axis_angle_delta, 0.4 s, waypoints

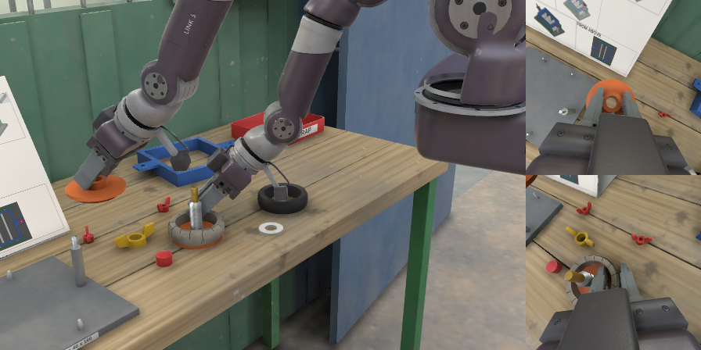R 537 95 835, 60 36 -71, 51 -86 0, 26. L 610 262 949, 68 8 -73, 12 -99 0, 35. Base. Camera -71 905 1312, 46 -80 -38, -87 -50 -1

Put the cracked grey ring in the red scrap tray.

right position: 0.0 0.0 0.0; rotation: -0.54 0.36 0.76 0.8; gripper: 0.0
left position: 0.0 0.0 0.0; rotation: -0.83 0.44 -0.33 0.1; gripper: 2.5
base: 0.0 0.0 0.0
